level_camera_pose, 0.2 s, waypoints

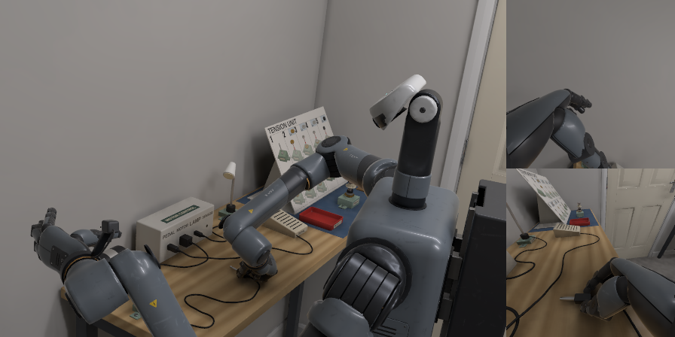R 61 852 1495, -42 79 44, 82 14 55, 4, tips 18 31 125, 25 59 126, 6 44 75, -13 40 66. L -253 508 1007, 16 14 98, 98 7 -17, 96, tips 17 13 122, 29 -106 123, 6 -107 125, -18 -107 121. Base. Camera 866, 3 35 94, 100 -9 0
R515713624458579544582514555004t500500500i500500500m500500500r500500500 L437627502516514598598507483096t500500500i500500500m500500500r500500500 B500500500

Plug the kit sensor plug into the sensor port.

R515713624458580543582513556000t500509497i500494497m500500498r500500499
